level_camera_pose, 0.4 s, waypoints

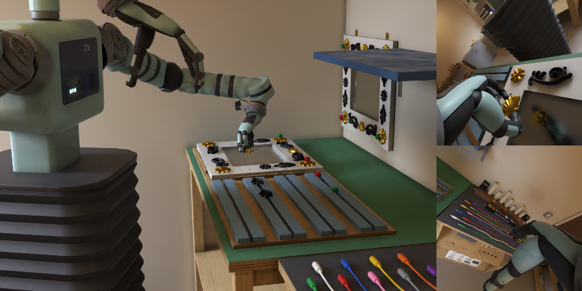R -80 101 787, 0 100 0, 98 0 -21, 81, tips 13 -10 103, 18 89 104, 3 90 105. L 71 431 1616, 1 100 -1, 41 1 91, 16, tips 14 -19 90, 14 -59 91, 5 -38 53. Base. Camera 495, -1 24 97, 100 3 0
R480525447500600500598500479081t500500500i500500500m500500500 L518608654501600499541501591016t500500500i500500500m500500500 B500500500

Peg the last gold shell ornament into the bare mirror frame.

L499609671499600500593501536001t500494498i501507498
